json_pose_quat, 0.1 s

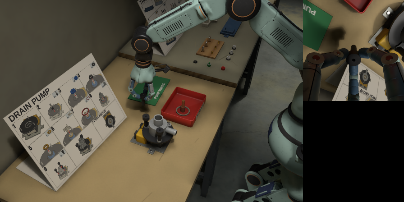R 524 256 117, 0 0 -100, -25 97 0, 21, tips 0 -18 146, 16 9 146, -16 10 146. Base. Camera -73 1094 976, 42 -63 -65, -83 -56 1
{"arm": {"position": [0.524, 0.256, 0.117], "rotation": [0.002, -0.124, 0.992, -0.001], "gripper": 0.021, "thumb": [0.000, -0.018, 0.146], "index": [0.016, 0.009, 0.146], "middle": [-0.016, 0.010, 0.146]}, "base": [0.000, 0.000, 0.000]}

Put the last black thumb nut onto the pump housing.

{"arm": {"position": [0.498, 0.261, 0.142], "rotation": [-0.001, -0.348, 0.937, -0.002], "gripper": 0.006, "thumb": [0.000, -0.008, 0.141], "index": [0.001, 0.001, 0.138], "middle": [-0.002, 0.001, 0.138]}}
